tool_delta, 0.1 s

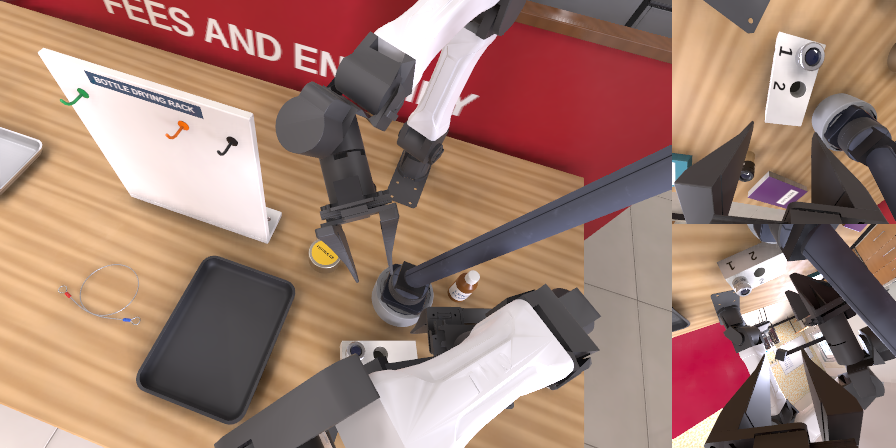R 86 465 208, 28 44 -86, 94 -30 15, 43. L 168 577 118, -3 99 14, -2 -14 99, 75. Camera 661, 7 86 51, 100 -8 0

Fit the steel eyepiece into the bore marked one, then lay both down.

L498496482498500500499
